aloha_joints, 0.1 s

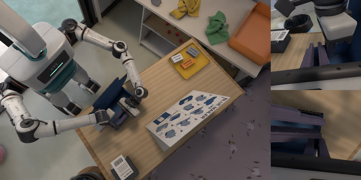R joints 115 11 -123 75 -57 72 55, 527 -66 34, 0 2 -100, -6 -100 -2, 9. L joints 82 17 -78 52 -43 69 -77, 576 -61 103, -13 -88 -46, -99 16 -3, 14. Torso joints 208. Base. Camera 698 -98 1113, -13 27 -95, 82 57 5
[1.425, 0.304, -1.357, 0.912, -0.757, 1.204, -1.342, 0.11, 2.001, 0.199, -2.139, 1.305, -1.001, 1.257, 0.955, 0.07, 0.208, 0.000, 0.000, 0.000]

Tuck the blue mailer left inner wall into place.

[1.427, 0.298, -1.363, 0.911, -0.761, 1.206, -1.336, 0.11, 2.003, 0.195, -2.140, 1.300, -0.999, 1.266, 0.954, 0.10, 0.209, 0.000, 0.000, 0.000]
